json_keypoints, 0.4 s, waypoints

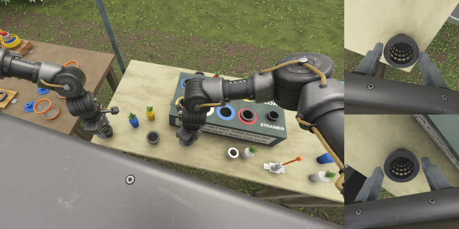R 377 33 53, 0 0 -100, 88 -47 0, 66. L 303 394 52, 0 0 -100, -95 -31 0, 62. Base. Camera 113 21 718, 46 15 -87, 31 -95 0
{"right": {"points": [377.1, 33.5, 173.1, 339.1, 53.5, 53.2, 414.6, 12.9, 53.1]}, "left": {"points": [302.7, 393.1, 172.5, 263.8, 381.0, 52.4, 341.7, 406.1, 52.5]}, "base": [0.0, 0.0, 0.000]}

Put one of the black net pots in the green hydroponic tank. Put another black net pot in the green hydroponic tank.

{"right": {"points": [376.4, 33.4, 169.2, 339.7, 52.7, 49.2, 412.6, 13.6, 49.2]}, "left": {"points": [302.3, 393.3, 168.8, 263.5, 380.8, 48.7, 341.6, 406.0, 48.9]}}
